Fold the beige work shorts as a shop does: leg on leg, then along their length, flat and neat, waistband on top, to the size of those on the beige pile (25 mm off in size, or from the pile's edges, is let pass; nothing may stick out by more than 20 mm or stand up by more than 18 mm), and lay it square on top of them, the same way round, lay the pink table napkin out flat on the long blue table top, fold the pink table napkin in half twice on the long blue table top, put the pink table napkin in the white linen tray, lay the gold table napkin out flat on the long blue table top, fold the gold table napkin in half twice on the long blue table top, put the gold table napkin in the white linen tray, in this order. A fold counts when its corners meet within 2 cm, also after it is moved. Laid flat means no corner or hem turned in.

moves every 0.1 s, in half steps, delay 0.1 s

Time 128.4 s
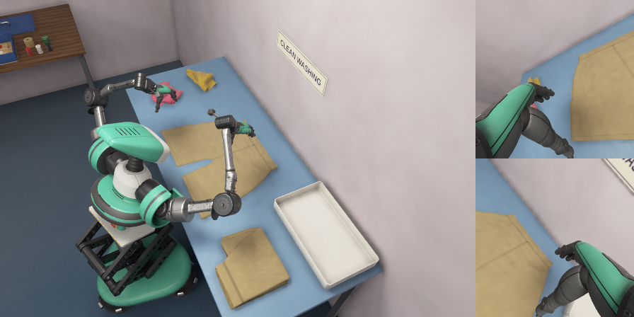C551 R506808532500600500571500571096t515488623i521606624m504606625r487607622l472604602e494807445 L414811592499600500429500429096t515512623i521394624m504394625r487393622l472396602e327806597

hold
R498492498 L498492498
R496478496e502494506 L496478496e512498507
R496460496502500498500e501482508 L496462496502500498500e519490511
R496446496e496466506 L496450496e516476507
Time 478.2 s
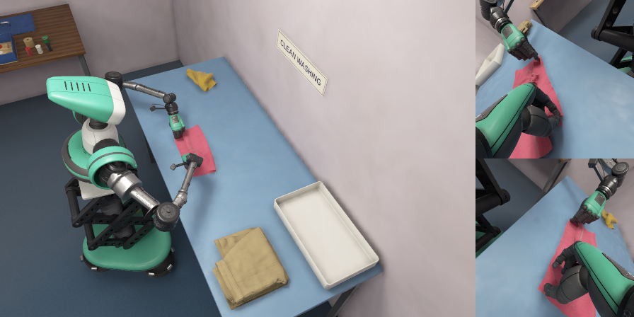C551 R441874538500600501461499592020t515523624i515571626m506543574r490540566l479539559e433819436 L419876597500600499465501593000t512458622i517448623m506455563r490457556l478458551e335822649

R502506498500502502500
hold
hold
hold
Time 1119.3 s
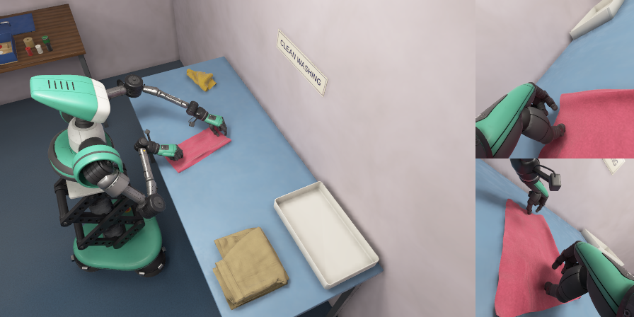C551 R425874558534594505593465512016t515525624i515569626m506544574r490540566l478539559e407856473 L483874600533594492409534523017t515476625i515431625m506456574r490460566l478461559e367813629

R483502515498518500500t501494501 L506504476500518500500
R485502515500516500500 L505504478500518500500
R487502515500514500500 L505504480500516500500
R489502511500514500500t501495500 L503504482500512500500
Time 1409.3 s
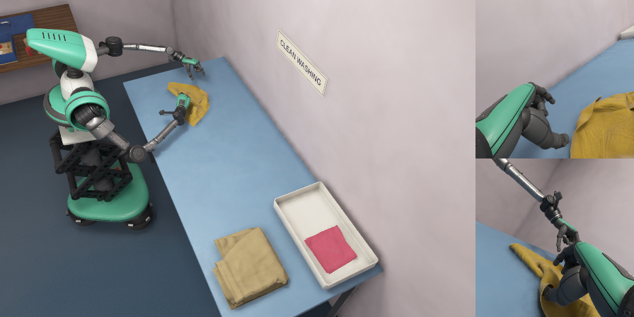C551 R422870666498570572512429569029t515516624i515577625m506543574r490540566l478539560e374855547 L444856707535587466407538500043t515493625i515414626m506457574r490460566l478461559e321813720

R501498510
R501498510
R501498508
R500498506
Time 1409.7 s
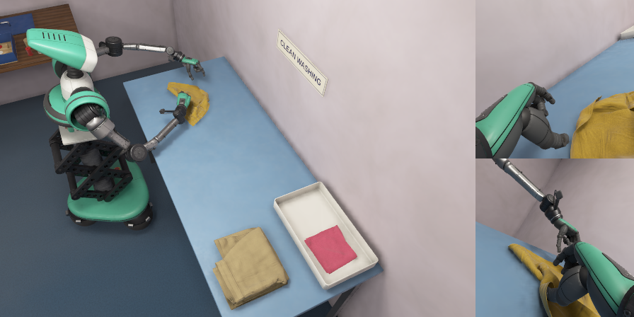C551 R423870669498570572512429569029t515516624i515577625m506543574r490540566l478539560e375855549 L444856707535587466407538500043t515493625i515414626m506457574r490460566l478461559e321813720

hold
hold
hold
hold
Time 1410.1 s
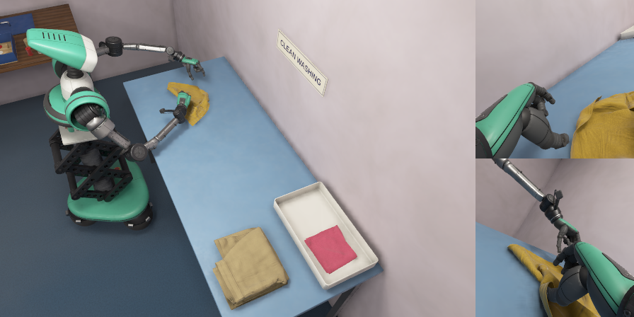C551 R423870669498570572512429569029t515516624i515577625m506543574r490540566l478539560e375855550 L444856707535587466407538500043t515493625i515414626m506457574r490460566l478461559e321813720

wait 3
R500498502
R500496504
R501494508
R503494508498500498500
R505494508
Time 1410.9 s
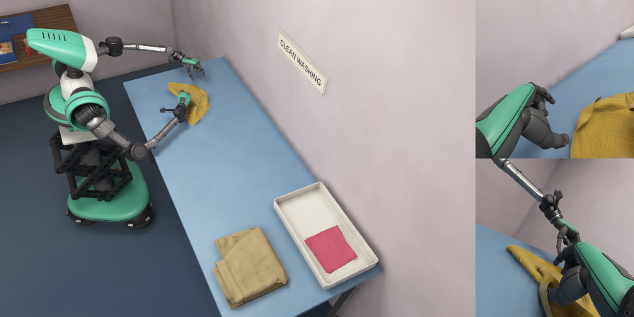C551 R423869670498570572512429569029t515516624i515577625m506543574r490540566l478539560e376855550 L444856707535587466407538500043t515493625i515414626m506457574r490460566l478461559e321813720

R507494508
R507494508
R507494508
R507494508
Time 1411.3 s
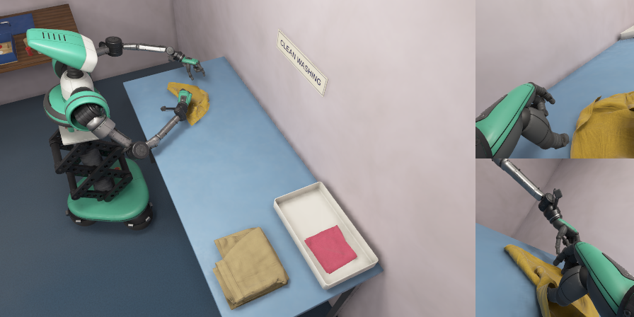C551 R424868672499570571512430570029t515516624i515577625m506543574r490540566l478539560e377854552 L444856707535587466407538500043t515493625i515414626m506457574r490460566l478461559e321813720

R508496507
R508496507
R508494505
R510494505
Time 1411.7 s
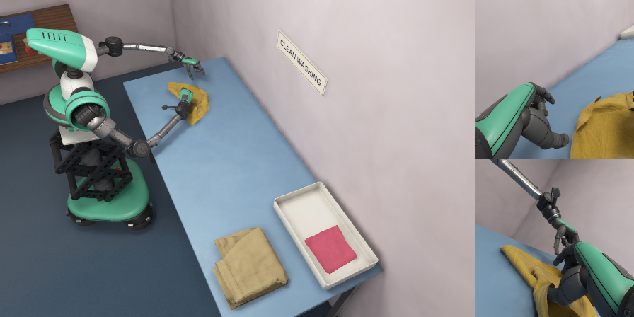C551 R426867673498570571512430570029t515516624i515577625m506543574r490540566l478539560e378853554 L444856707535587466407538500043t515493625i515414626m506457574r490460566l478461559e321813720

R510496505
R508498505
R508498505
R510496505
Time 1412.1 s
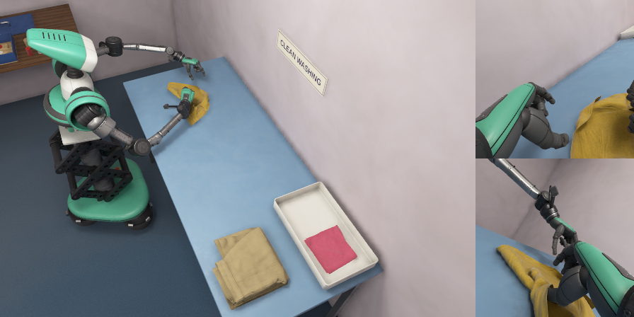C551 R428867675499570571512430570029t515516624i515577625m506543574r490540566l478539560e379852556 L444856707535587466407538500043t515493625i515414626m506457574r490460566l478461559e321813720

R510496505
R510496505
R510498505
R510496505
